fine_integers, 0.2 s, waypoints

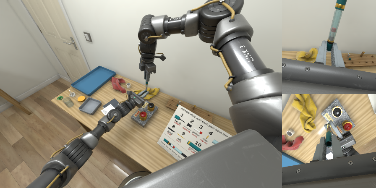R 598 -238 315, 1 0 -100, -100 -8 -1, 14. L 598 -237 193, 43 -90 -1, -90 -43 0, 12. Base. Head -20 48. Camera 124 -27 748, 63 -23 -74, -34 -94 0
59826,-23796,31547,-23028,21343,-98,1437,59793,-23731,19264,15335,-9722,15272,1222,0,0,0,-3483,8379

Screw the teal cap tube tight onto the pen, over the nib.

59878,-23708,31424,-16941,26415,-223,14,59797,-23707,19373,15316,-9713,15290,34,9,0,-1,-3479,8379
